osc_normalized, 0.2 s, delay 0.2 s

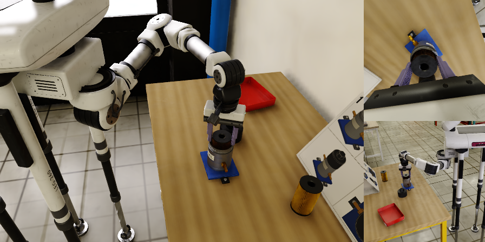R 601 51 954, 0 -1 -100, -100 6 0, 60. Base. Camera 608 -594 1535, -15 76 -63, 98 20 0

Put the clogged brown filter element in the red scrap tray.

[0.000, 0.000, 0.060, 0.000, 0.001, 0.028, 0.17, 0.000, 0.000, 0.000]
